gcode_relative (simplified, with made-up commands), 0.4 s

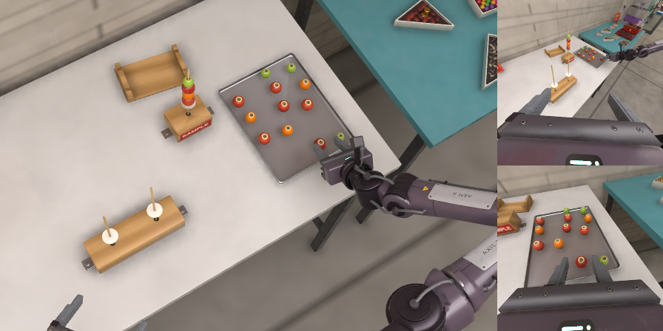R 422 -541 885, 71 -39 -59, -48 -88 0, 45. L 488 101 1174, 21 -81 -55, -95 -29 8, 110. Base. Camera 253 191 2405, 17 -35 -92, -78 -62 9

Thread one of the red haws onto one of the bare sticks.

T1 G91 G1 X11.1 Y-6.6 Z-22.9
